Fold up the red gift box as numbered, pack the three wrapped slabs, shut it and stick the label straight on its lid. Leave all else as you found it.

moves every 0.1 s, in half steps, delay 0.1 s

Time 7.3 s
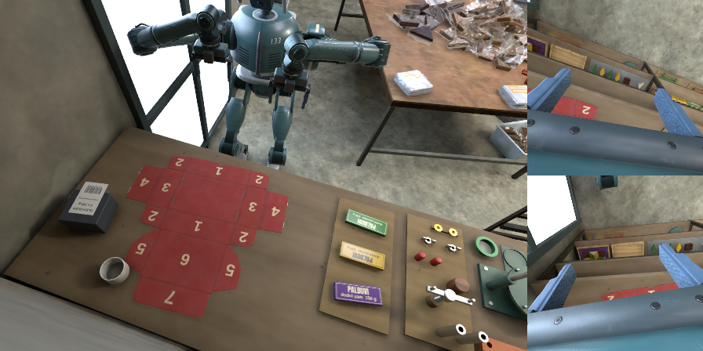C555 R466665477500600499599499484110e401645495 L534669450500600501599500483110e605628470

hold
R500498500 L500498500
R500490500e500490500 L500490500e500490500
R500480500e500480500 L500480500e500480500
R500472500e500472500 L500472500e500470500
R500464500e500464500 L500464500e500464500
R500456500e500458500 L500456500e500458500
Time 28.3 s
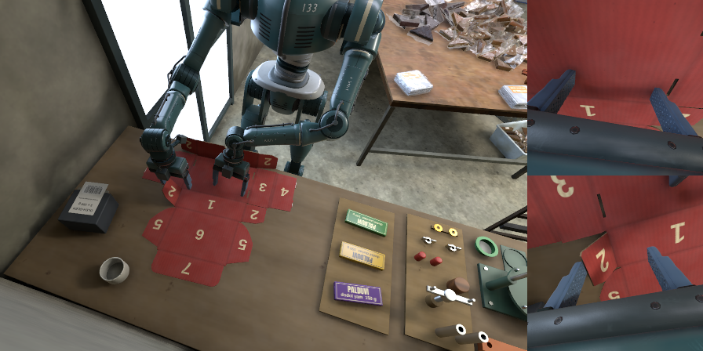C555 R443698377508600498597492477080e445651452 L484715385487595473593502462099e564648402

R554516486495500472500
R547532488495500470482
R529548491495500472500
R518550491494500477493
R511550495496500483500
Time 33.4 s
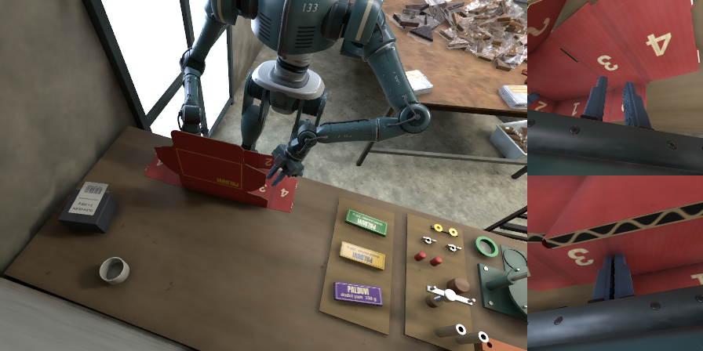C555 R445714401489588453597501478002e442670501 L523704387450583477547504412018e619635399

L515502430491534515500e513448484
L506500424490530511500e486442469
L484500411493520506500e452448457
L458500399497506503500e430478458
L430502437e429508471
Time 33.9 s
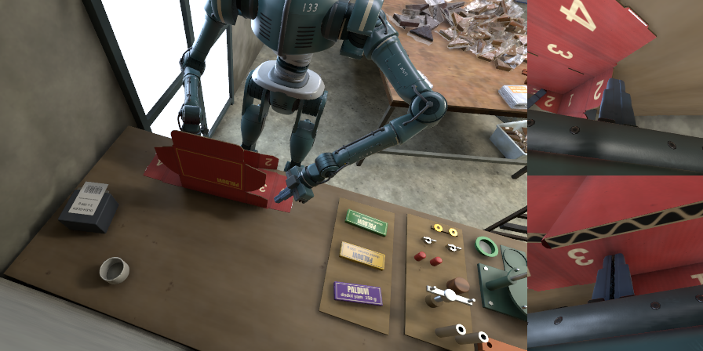C555 R445714401489588453597501478002e442670501 L524704366436575485523500403000e620621394

L416508494
L446512530503492495500
L490510544504482493500e515540519
L518506545502478493500e537550532
L515508552503472489500
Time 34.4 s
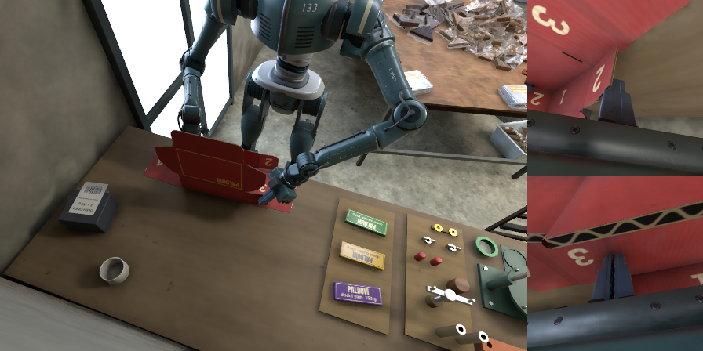C555 R445714401489588453597501478002e442671501 L512705368440578481531501405000e610627392

L502508564507466486500
L484506566507464488500
L471506557504464491500
L460506547503464495500
L452506537501466498500
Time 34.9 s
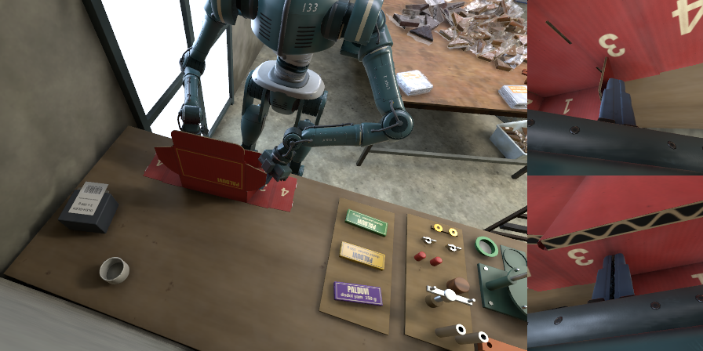C555 R445714401489588453598501478002e442670501 L510707384457584467560500420000e608640397

L446506524502468500500e428536508
L445508512500468500500e425528507
L446506497500468500500
L447506485500470500500
L450506475500472500500
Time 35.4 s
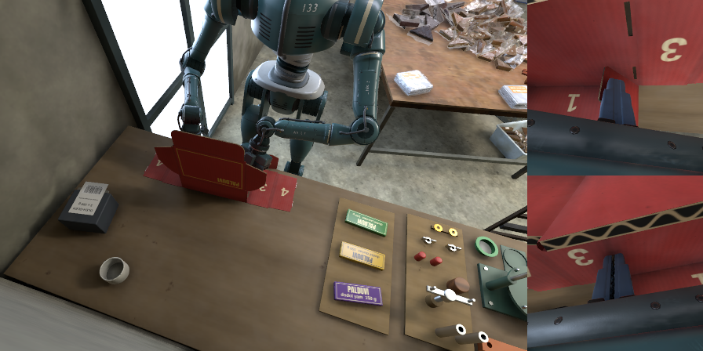C555 R445714401489587453598501478002e442671501 L496708388470585456582500443000e588650400

L457506470500474502500
L470504472500480502500
L486502485500490500500
hold
hold
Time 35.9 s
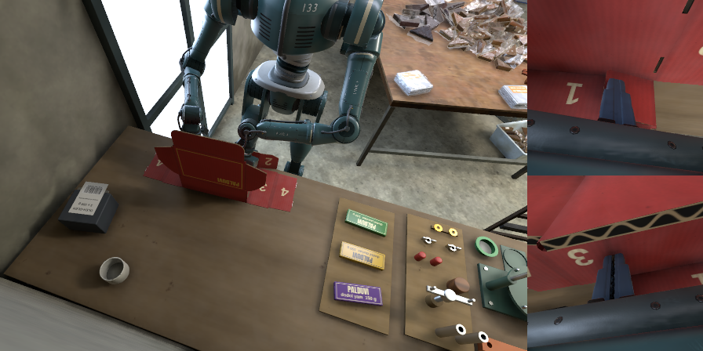C555 R445714401489587453598501478002e442671501 L488708383478585452591500459000e575653403

hold
hold
hold
L497506497
hold
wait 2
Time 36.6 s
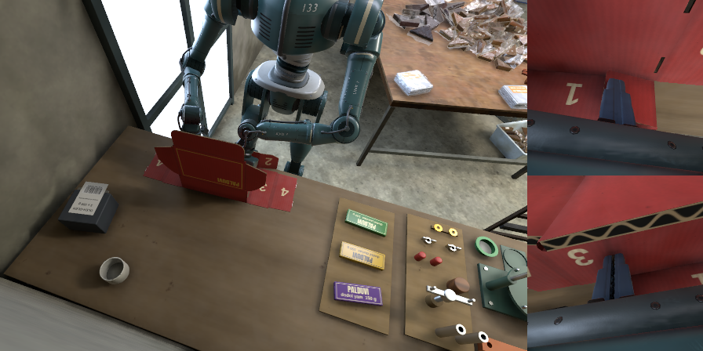C555 R445714401489587453598501478002e442671501 L488709383478585452591500458000e575653403

L511500551513498495500
L529498598524498490500e510510508
L557496587524500488500e535506501
L584498553520502489500e566502493
L603502515516504492500e594492489
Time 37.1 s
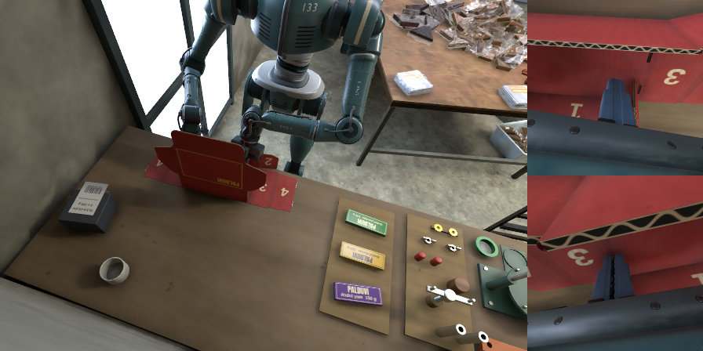C555 R445714401489587453598501478002e442670501 L497707399484592464591500458000e578654404

L613502484513506493500
L616500470511508493500
L612500478511506495500
L590502514515504494500
L565502554515504492500e552486510
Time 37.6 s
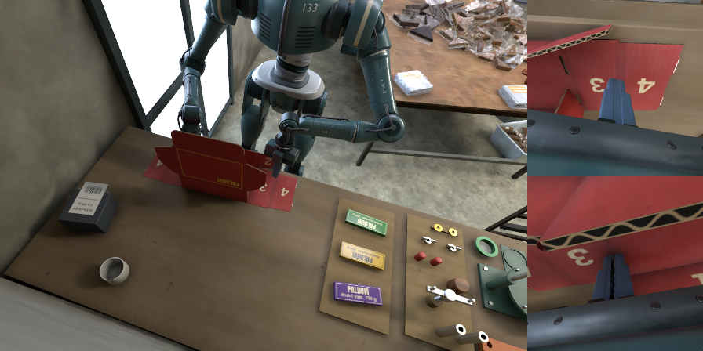C555 R445714401489587453598501478002e442670501 L528707397487596476588500453000e607649403

L544502576509502494500e530498513
L527502584
L510502588
L492502589
L469502582
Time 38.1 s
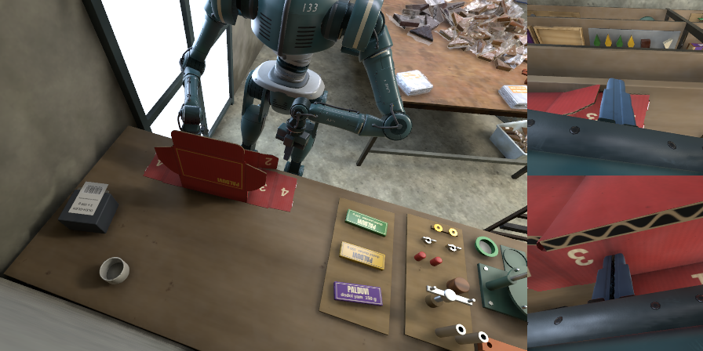C555 R445714401489587453598501478002e442670501 L537707419490598481588500452000e615650408

L450504564
L427506512e421526497
L419508459e429502481
L461508429504500499500
L513508422507502496500
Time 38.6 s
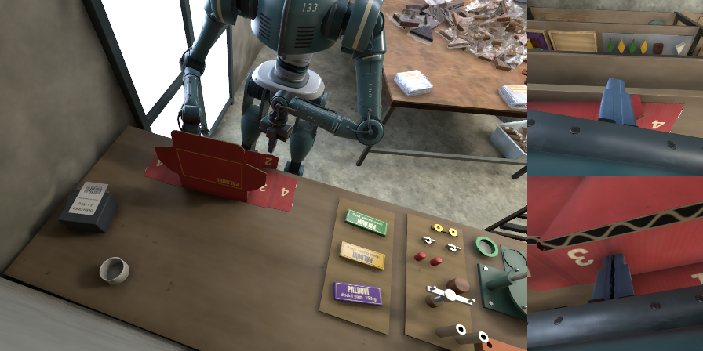C555 R445714401489587453598501478002e442670501 L521708424490598482588500452000e598658409

L521508418509500496500
L500506419511500495500
L477504425513500493500
L460504438513500493500
L441502455511500495500
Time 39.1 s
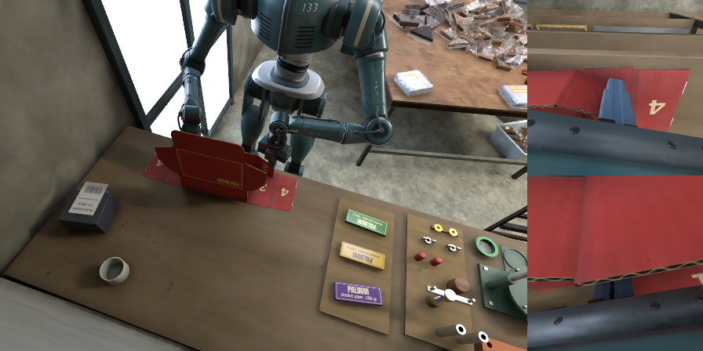C555 R445714401489587453598501478002e442670501 L521710404496600492588500452000e600652403

L427502471509500496500
L423502491507500496500e416496493
L428504510507500496500
L438504526505500497500
L450506539503500497500
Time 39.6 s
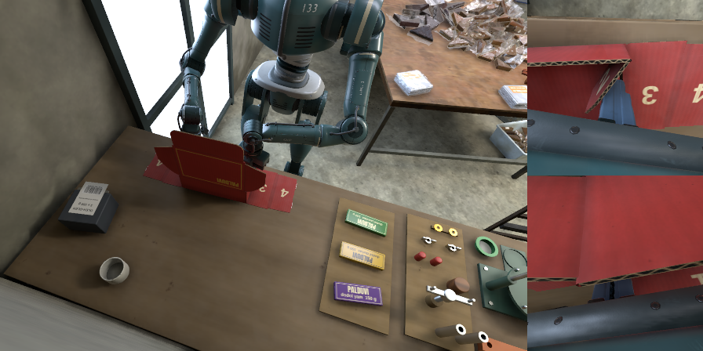C555 R445714400489587453597501478002e442671501 L502710401500600500587500451000e579651401

L465508548503500497500
L477506549504500499500
L488504532
L495496505500498500500
L497460472495492503500
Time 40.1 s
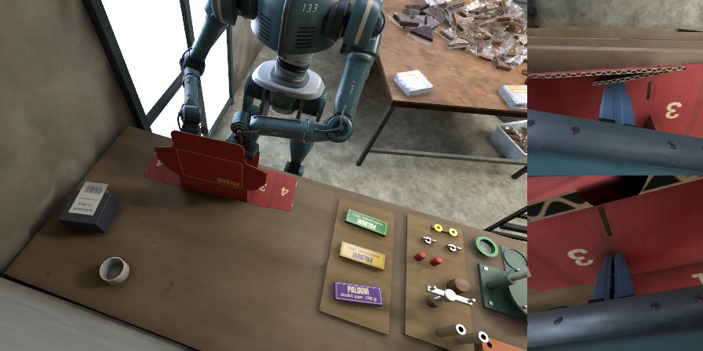C555 R445714401489587453598501478002e442671501 L495711411502600502588500452000e570654405

L504420443487484505500
L527410444479474507500e537468466
L553424456474466511500e561478472
L584458458482474509500e589488484
L609492456495484503500e613492492
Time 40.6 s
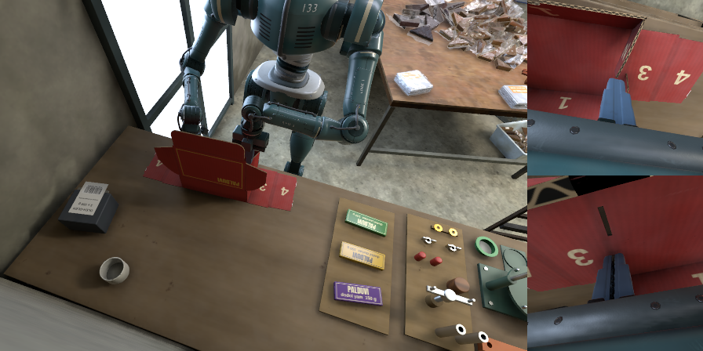C555 R445714400489587453598501478002e442671501 L504692400495599485596500471000e578648399

L618516453506492499500
L621526455509498496500
L619532457511500495500
L613542459514500497500
L591568467516500496500
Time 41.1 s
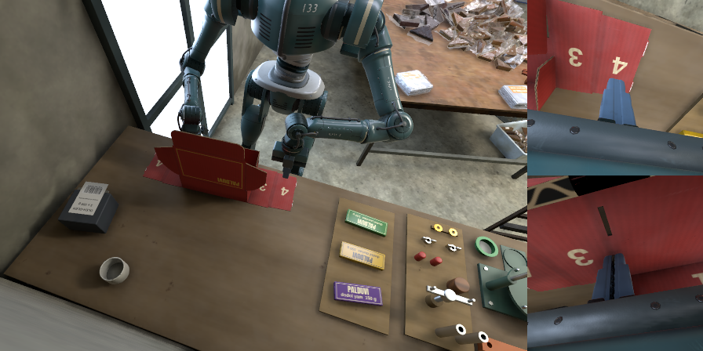C555 R445714400489587453598501478002e442671501 L536697387497599490597500476000e610644400

L562588476517500496500
L530562486511500495500
L509522496503500497500
hold
hold
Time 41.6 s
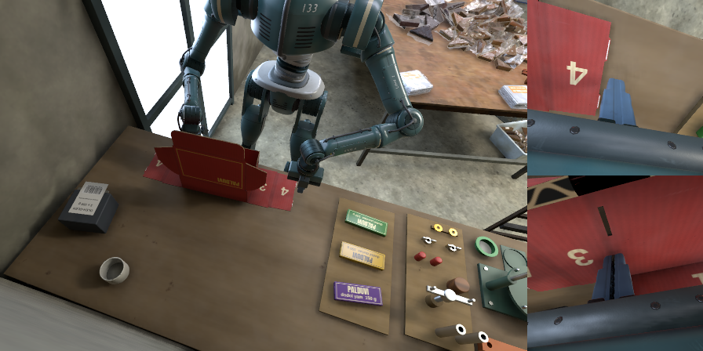C555 R445714400489587453598501478002e442671501 L548711383500600500597500476000e619644405

hold
hold
L497500497
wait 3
L496518501
L493534504e492508502
L493536504
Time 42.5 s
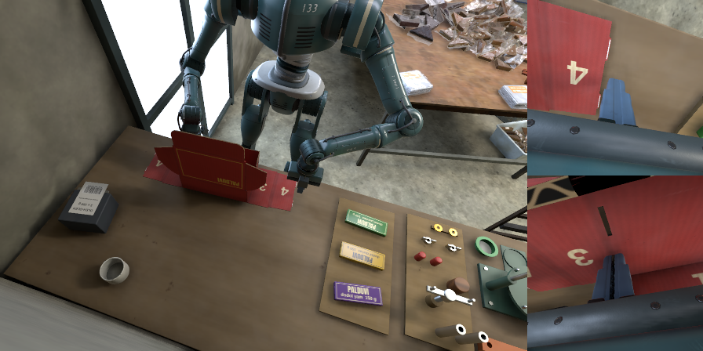C555 R445714400489587453598501478002e442671501 L548712383500600499597500476000e619645405

L490526502
L484514504
L480504503
L480504503
hold
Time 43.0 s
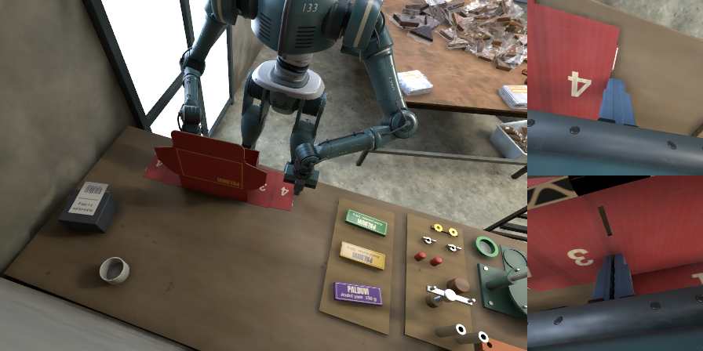C555 R445714400489587453598501478002e442670501 L546717384501600499597499477000e616647405

hold
L486492502502500508500
L488478501503500512500
L482462502503500514500
L474450504503500512500
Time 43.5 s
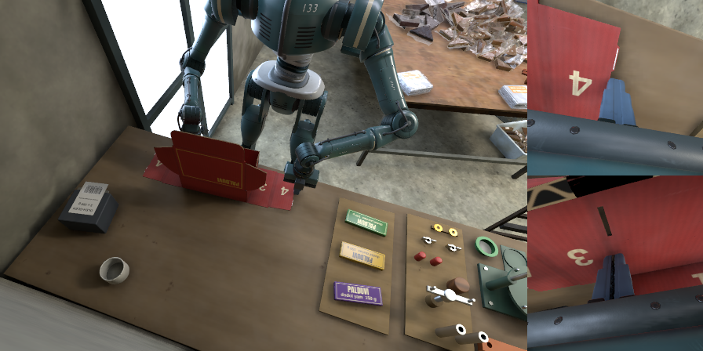C555 R445714400489587453598501478002e442671501 L545715384499600500597501477000e617646405

L459448508502502510500
L455456509502502510500
L498498500
L547542490502500508500
L545560489504500509500
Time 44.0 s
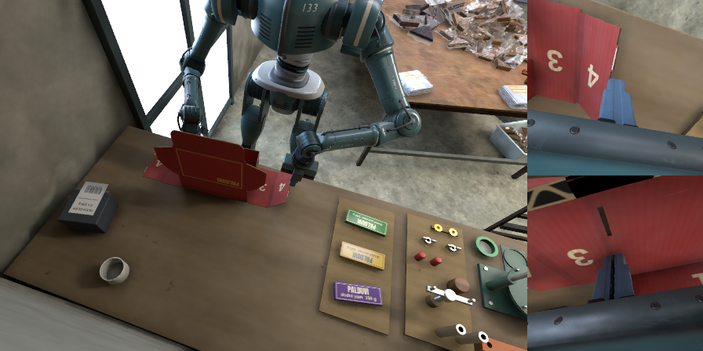C555 R445714400489587453598501478002e442671501 L541705385492600501597508477000e618644404

R502524501 L515552494503502512500
L482526502506502523500
L467498506509500537500e524494514
L465472507511500543500
L453450510509500545500
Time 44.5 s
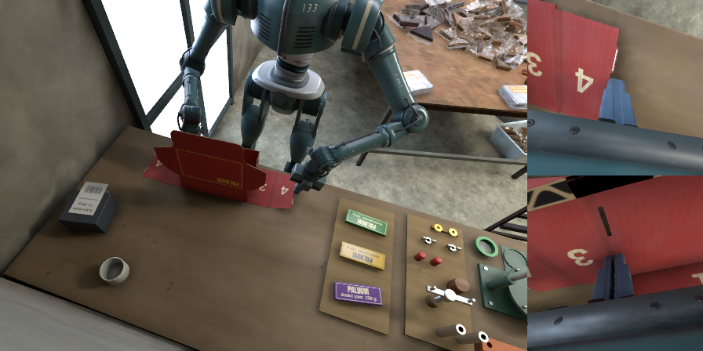C555 R445714400489587453598501478002e442670501 L545714384474596506594527478000e626644410

L448440513499496535500
L448440515488494518500
L448436513477490498500
L439432513469488483510
L436438514464488474508
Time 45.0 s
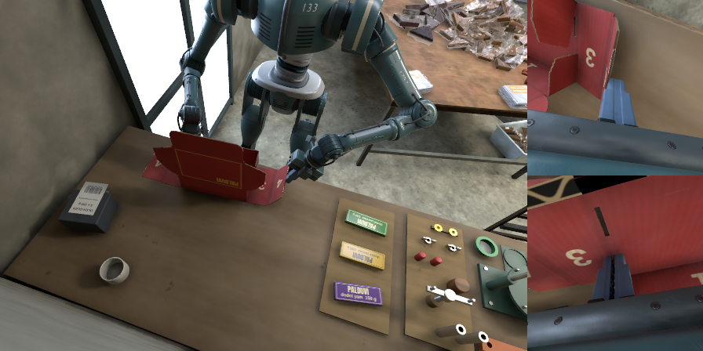C555 R445714400488587453597501477002e442670501 L533698387453588498586546479000e630642411

L437448512462490471519
L437458512462492472500
L437466512464492474523
L437476514471494476500
L439486513479498481537e393502484
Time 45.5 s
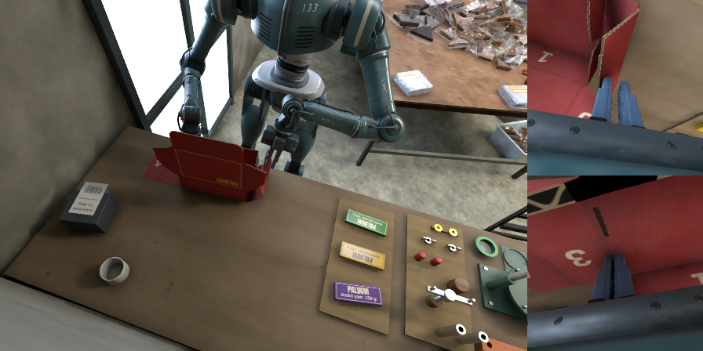C555 R445714400488587453597501477002e442670501 L517685391477590464596515476010e603649402

L443498512489500490500e422500493
L449510509498500500532e451506502
L463526507503500514500
L474538504506500523524
L484544502509502527500
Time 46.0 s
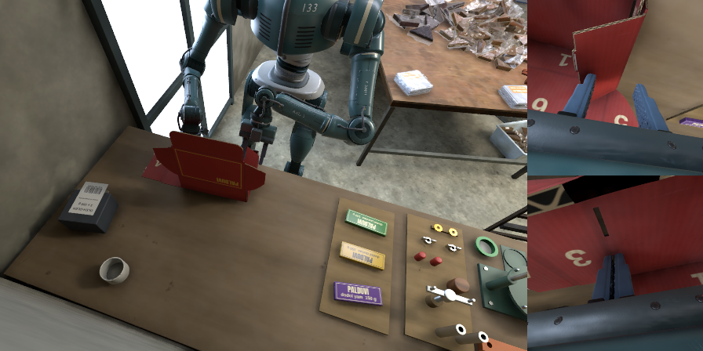C555 R445714400488587453597501477002e442671501 L503686395481588455597509477055e585651401

L488542501508502531511
L490540502507502527500
L492536502505502521495
L491536498505500511500
L490540494504500499485
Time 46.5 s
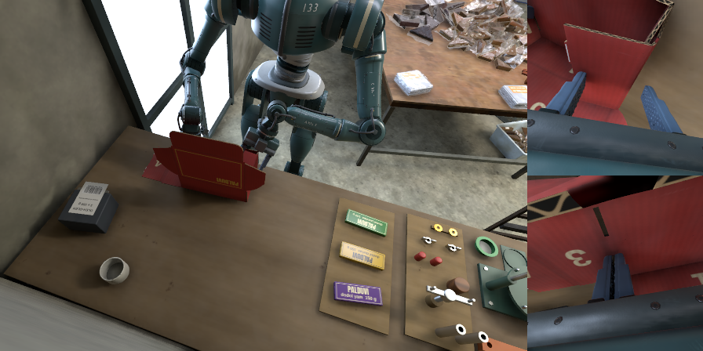C555 R445714400488587453597501477002e442670501 L501694395459582460591535478073e597656407

L496550491499500482500
L505566488495498464489
L507582488495498456500e441504494
R497506495502500500500 L495506495502500500500e502500500
L496506493504500507500
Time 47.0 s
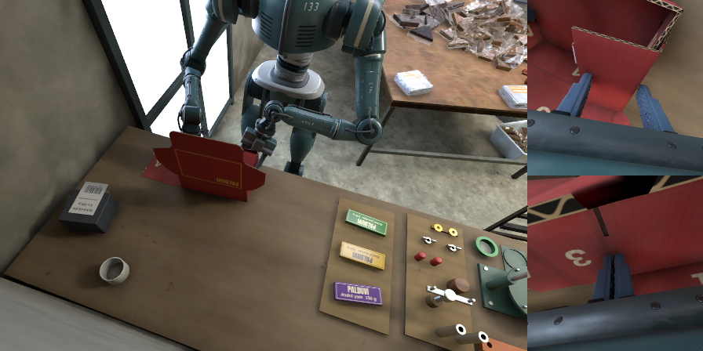C555 R445714400488587453597501477002e442670500 L499695396462582458592530475059e593656406

L492510494501500496505
hold
hold
hold
R502518500 L503510514503496503500
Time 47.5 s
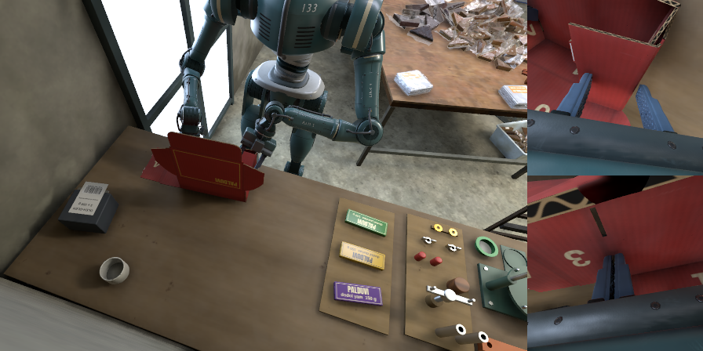C555 R444714400488588454597501476002e442670500 L498694395459582460591534476059e595657407

R502526500 L507512527506494507503
R502528501 L510514522515494500500
L513514509523492492512
L516512504526482487500
L515510511528470487516
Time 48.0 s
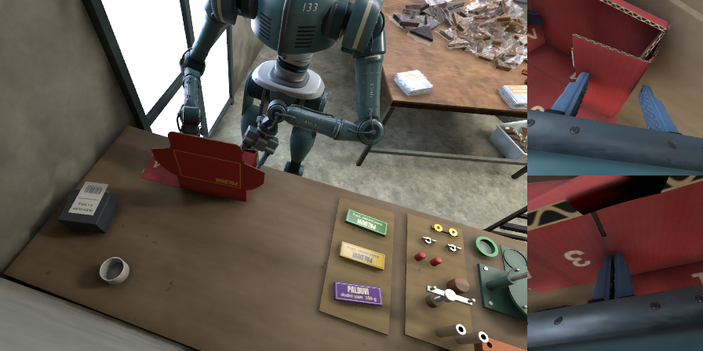C555 R444714400488587453597501477002e442670500 L500696399459585465591538485071e597658409

L515512519531454490500
L513510526532442498515e473524523
L508512531528434503500e475528533
L500510533522430505509e472534544
L496508532516432506500e469534547
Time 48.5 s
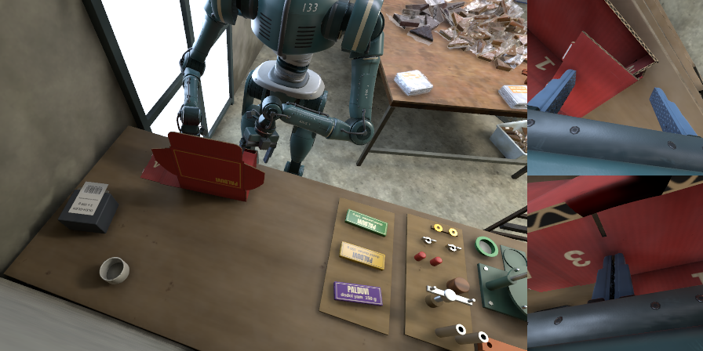C555 R444714400488587453597501477002e442670500 L504697405474594476587533536099e590664415

L490508525512440507500e470528543
L493506514507464502500
hold
hold
hold
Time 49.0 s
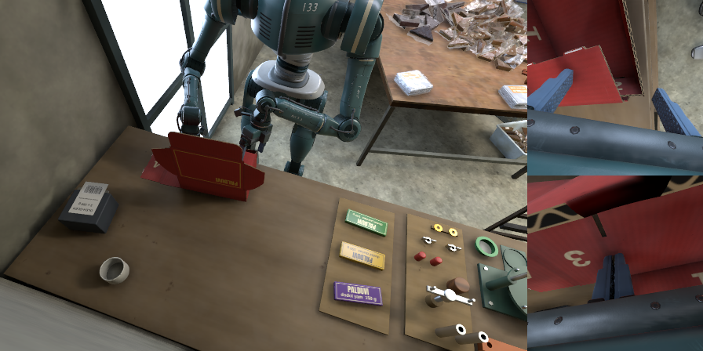C555 R444714400488587453597501477002e442670500 L502698410480595475562532571105e585670423

L500490494530502474496
L498476492555504455486e413458448
L497482488541510465500e441454445
L500496485515516486490e482468463
L500502485503518495500e502474468
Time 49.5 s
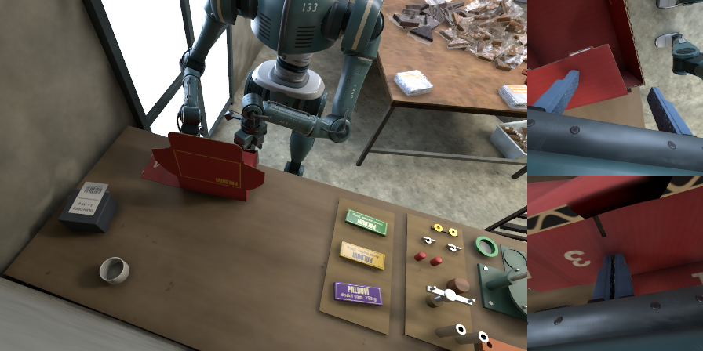C555 R444714400488587453597501477002e442670500 L502694409499600499569501572091e573663416

L501506487503518497494e506474467
L498516490501512498500e507478471
L499530496501508496495e505484480
L499538496501502496500e504494493
L502548500503498495500
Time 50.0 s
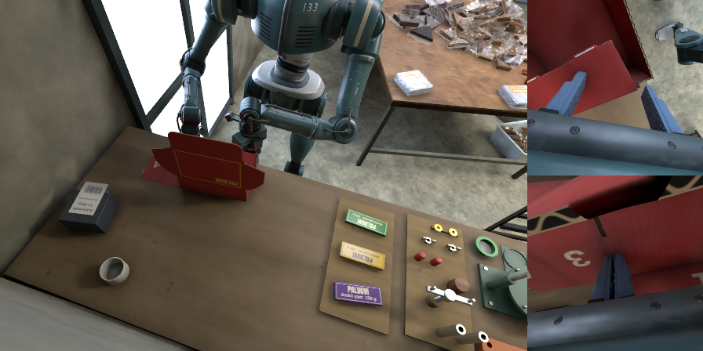C555 R444714400488587453597501477002e442670500 L501695407499600500578501563073e574657408

L506556499504492493500
L510564498508486490496
R497506495502500500500 L497504495502500500500
L496504493501502498500
hold
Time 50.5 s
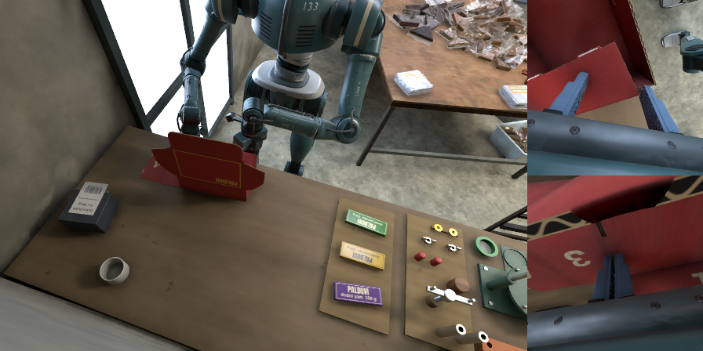C555 R444714400487587453597501477002e442670500 L500695407493600497575508566069e577658408

L500510500503498495504
hold
hold
hold
R500518502 L505504503497496495505
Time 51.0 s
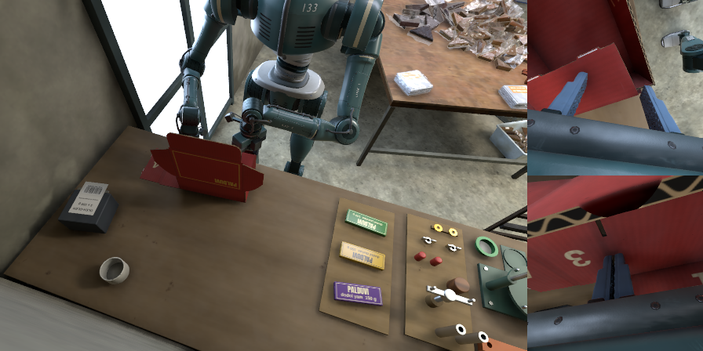C555 R443714399487587453597501476002e442670499 L499695406493600498575507566071e576658408

R500526502 L508502508495490495518
R500528502 L509504512495486497500
L507506513496486501515
L505508511495490503500
L502510508490492509508
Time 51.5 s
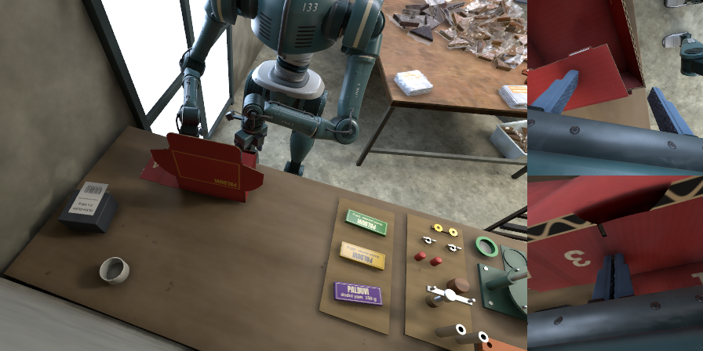C555 R443714399487587453597501476002e442670499 L501695409494600493568509573097e577660410

L501516504483496515500
L500518498478500520496
L497516495480502518500e534502504
L494510491486506512490e522496497
L494506485491512506500
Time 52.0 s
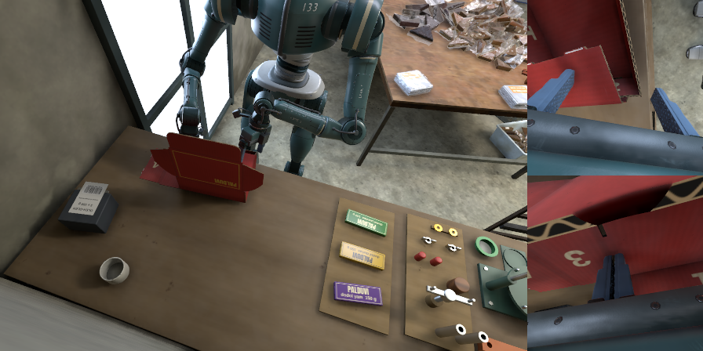C555 R443714399487587453597501476002e442670499 L502698410480595476563531572102e585662413

L496506484495516503491
L496504483495520505500
L497504486497520503494
L498508490504512493500
L499514496514504484495
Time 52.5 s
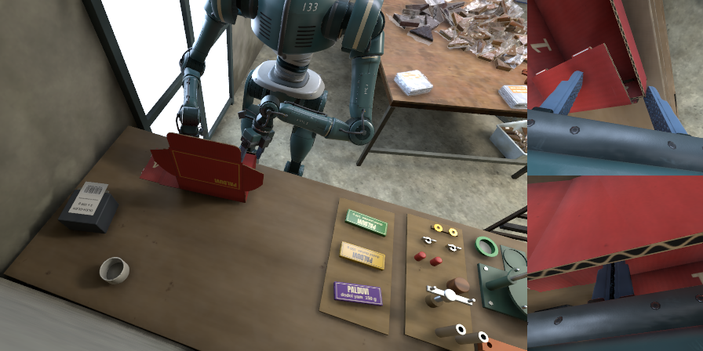C555 R443714399487587453597501476002e442670499 L501699407470592474570540559080e590660411

L499518496519498477500
L499522496522496474496
L501522496522490474500
L503520495521484476496
L505518495520478481500
